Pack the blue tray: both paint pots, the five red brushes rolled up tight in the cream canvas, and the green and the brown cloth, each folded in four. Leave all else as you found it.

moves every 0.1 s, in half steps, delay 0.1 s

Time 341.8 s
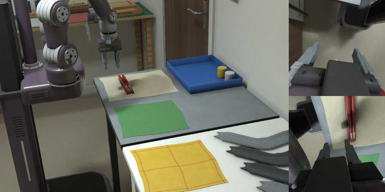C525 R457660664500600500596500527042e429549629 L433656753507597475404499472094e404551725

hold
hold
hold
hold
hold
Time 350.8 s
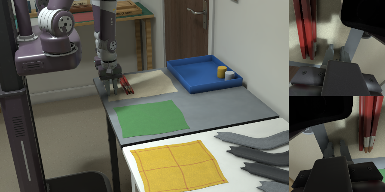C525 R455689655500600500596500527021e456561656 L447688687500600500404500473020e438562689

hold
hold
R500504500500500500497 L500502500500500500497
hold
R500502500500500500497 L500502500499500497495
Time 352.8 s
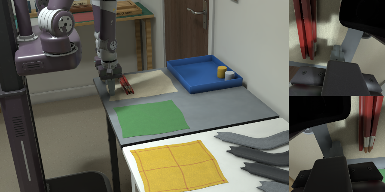C525 R455689655500600500596500527003e456561656 L447688688500600500404500473000e438562689

R500504500
R500504500500500500497
R500502500 L500502500498500499497
R500502500500500500507
L501502498500500500507
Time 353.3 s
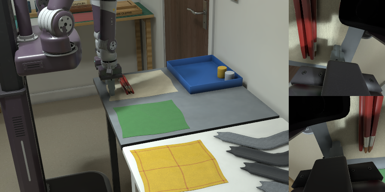C525 R456689655500600500596500527002e456561656 L447688688501600500404501473000e437562690

hold
R498502499500500500497
L498502499500500500497
R500502500500500500505
R500502500500500500507
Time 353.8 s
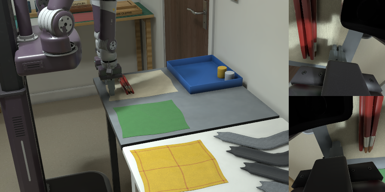C525 R455689655500600500596500527001e456561656 L447688687500600500404500473000e438562689

L501502498498500499507
R500502500500500500497
hold
R500502500501500498507 L500500500500500500497
L500502500
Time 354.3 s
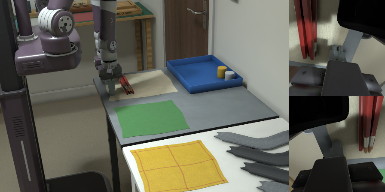C525 R456689655500600500596500527003e456561656 L447688687501600500404501473000e437562690

R498500499500500500500 L500502500500500500507
R498502499500500500497
hold
L500502500500500500497
R500502500500500500507
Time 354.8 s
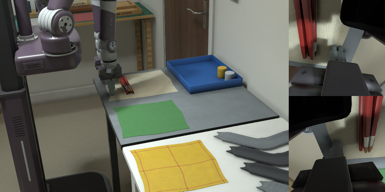C525 R455689655500600500596500527000e456561656 L447688688500600500404500473003e438562690

L500502500500500500505
L500502500500500500507
R498502499500500500497 L498502499
L498502499500500500497
R500502500500500500507
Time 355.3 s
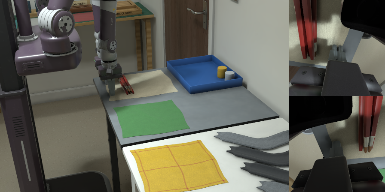C525 R455689655500600500596500527000e456561656 L447688687500600500404500473000e438562689

R500502500 L500502500500500500507
hold
R498502499500500500497
L500502500498500499497
R500502500500500500507
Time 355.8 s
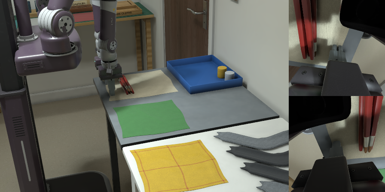C525 R455689655500600500596500527000e456561656 L447688687500600500404500473000e438562690

L500502500500500500507
hold
R500502500500500500497
hold
R499502502501500498507
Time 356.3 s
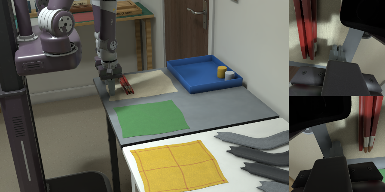C525 R456689655500600500596500527000e456561656 L447688687500600500404500473003e438562690

hold
hold
R498502499500500500497 L500502500501500498497
hold
R500502500500500500506 L498502499500500500506
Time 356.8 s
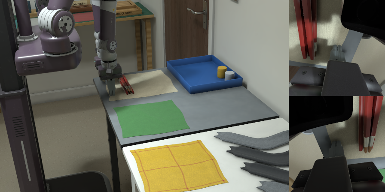C525 R455689655500600500596500527000e456561657 L447688688501600500404501473000e438562689

hold
hold
R500502500500500500497
hold
hold
R500502500500500500507
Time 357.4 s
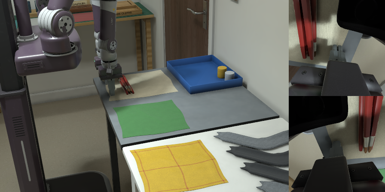C525 R456689655500600500596500527000e456561657 L447688688500600500404500473003e438562689

L500502500498500499495
R498502499500500500495
hold
R500502500
hold
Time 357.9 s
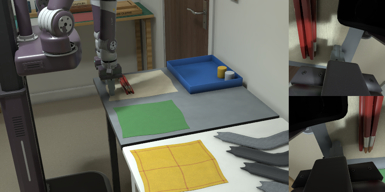C525 R455689655500600500596500527000e456561657 L447688688501600499404500473000e437562690

R500504500
hold
R500502500
L501502498
hold
hold
L501502498500500500500
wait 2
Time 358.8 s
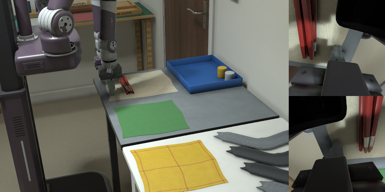C525 R455689655500600500596500527000e456561657 L447688687500600500404500473000e438562689

hold
hold
hold
hold
L500502500
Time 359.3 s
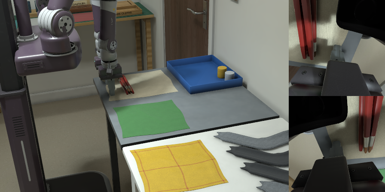C525 R455689655500600500596500527000e456561657 L447688687500600500404500473000e438562689

hold
R500500500 L500500500
R500496500 L500496500
R503492499501500498500 L503492499
R508488503502500497500 L508488503502500497500
R516488505503500492500 L514488504503498495500
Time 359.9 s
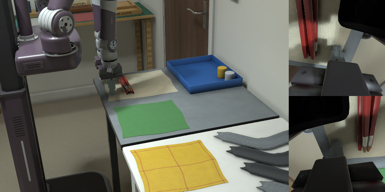C525 R457687656501600501596499527000e456560656 L448687688501600500404501473000e438561690

R526494507502500489500 L523492505504498491500
R532498509503500488500 L529498507503500488500
R534500510503500488500 L531500508503500488500
R532498509503500488500 L529498507503500488500
R526500507502500489500 L524500506504500491500
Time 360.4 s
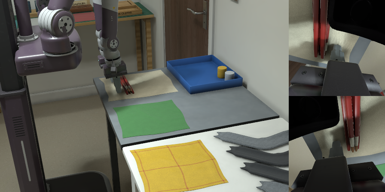C525 R465687658511599503596489527000e457559656 L455687690510599503404511473000e439560690

R517504504 L517504504503500492500
R506508502502500497500 L506508502
R500506500
L497502501
hold
